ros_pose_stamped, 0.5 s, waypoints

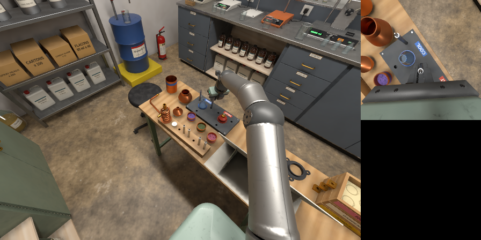R 598 538 104, 17 30 -94, 87 -50 0, 11. Base. Head 46 53. Camera -15 203 766, 42 43 -80, 71 -70 0
pose: {position: {x: 0.5979, y: 0.5380, z: 0.1040}, orientation: {x: -0.853, y: -0.492, z: -0.150, w: 0.089}}
gripper: {position: 0.0113}
base: {forward: 0.0000, left: 0.0000, turn_left: 0.000}
head: {pan: 0.796, tilt: 0.921}

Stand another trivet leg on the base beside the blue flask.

pose: {position: {x: 0.5969, y: 0.5388, z: 0.0996}, orientation: {x: -0.853, y: -0.492, z: -0.150, w: 0.088}}
gripper: {position: 0.0003}
base: {forward: 0.0000, left: -0.0002, turn_left: 0.000}
